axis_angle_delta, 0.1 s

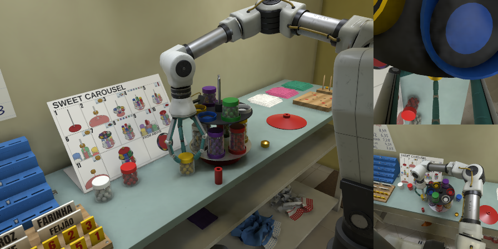R 495 129 63, -1 0 -100, -89 46 1, 49, tips 0 -30 200, 27 15 199, -28 16 199. Base. Camera -123 618 527, 71 -58 -41, -65 -76 -6

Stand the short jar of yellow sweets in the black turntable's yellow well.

position: -0.1 0.0 -0.2; rotation: 0.79 0.59 0.17 0.1; gripper: 4.1; thumb: 0.0 0.5 0.0; index: -0.4 -0.2 0.0; middle: 0.4 -0.3 0.0
base: 0.0 0.0 0.0
